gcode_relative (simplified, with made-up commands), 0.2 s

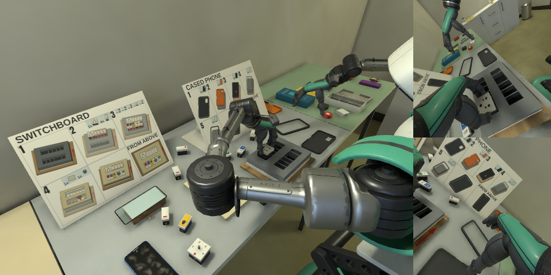R 497 -241 147, 0 1 -100, 98 21 0, 96, tips 15 -12 123, 21 106 124, 4 106 125, -13 107 122, -28 104 102. L 466 32 87, -13 -2 -99, -14 99 0, 39, tips 15 -19 124, 24 -73 125, 6 -73 125, -10 -43 56, -22 -41 51. Camera 17 612 633, 67 -47 -58, -59 -81 -2

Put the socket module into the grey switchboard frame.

T2 G91 G1 X0.3 Y0.0 Z-2.9 A0.0 B0.0 C0.0 S24.3
